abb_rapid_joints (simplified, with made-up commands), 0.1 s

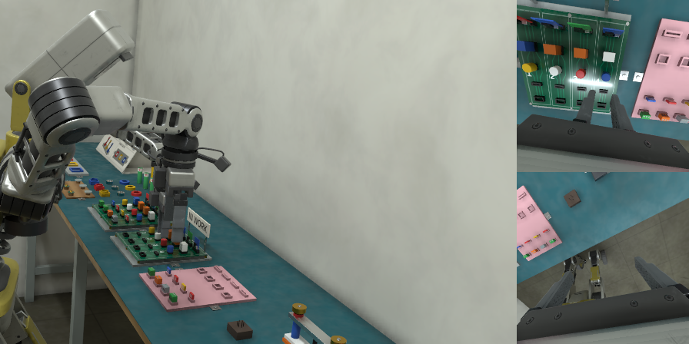R joints -14 131 34 123 -49 81 -133, 321 -243 284, 0 0 -100, 0 -100 0, 110. L joints 103 63 -113 119 -90 78 -117, 377 261 87, 0 1 -100, 13 -99 -1, 28. Torso joints 379. Base. Camera 133 -1406 695, 28 93 -24, 96 -26 12
T_ROB_R: MoveAbsJ [-13.5,130.7,33.9,122.8,-48.7,80.7,-133.5], v10, fine, tool0;
T_ROB_R: g_MoveTo 110.0;
T_ROB_L: MoveAbsJ [103.2,62.7,-113.2,119.1,-90.3,77.5,-117.4], v10, fine, tool0;
T_ROB_L: g_MoveTo 27.6;
Set_torso [378.7];
Set_base [0.0,0.0,0.0];

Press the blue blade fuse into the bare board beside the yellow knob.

T_ROB_R: MoveAbsJ [-13.5,130.7,33.9,122.7,-48.6,80.8,-133.5], v10, fine, tool0;
T_ROB_L: MoveAbsJ [102.9,51.3,-113.2,118.5,-88.9,74.7,-103.2], v500, fine, tool0;
Set_base [-0.1,0.0,0.0];
